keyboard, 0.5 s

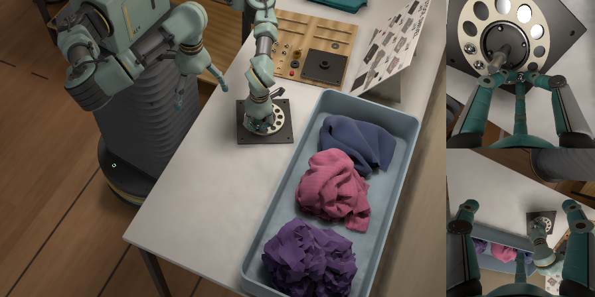R -98 994 862, 0 100 0, 55 0 83, 142, tips 0 -82 147, 71 41 147, -71 41 147. L 88 1285 939, 0 100 0, 89 0 -45, 13, tips 0 15 146, 13 -8 147, -11 -7 146. Base. Camera 2110, -2 83 55, 100 2 0

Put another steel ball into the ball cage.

L> w1 x13 thumb 0 3 1 index 4 -2 3 middle -3 -2 3
